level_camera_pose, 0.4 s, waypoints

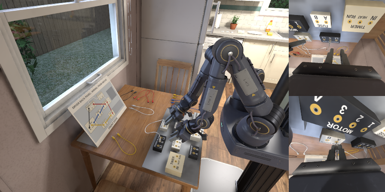R 160 774 831, -63 76 -12, 18 -1 -98, 11. L 163 693 627, -55 80 24, -39 1 -92, 22. Base. Camera 837, 1 56 83, 100 -2 0
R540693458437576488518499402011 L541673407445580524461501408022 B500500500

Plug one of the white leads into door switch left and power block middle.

R540698458437577488518499402000
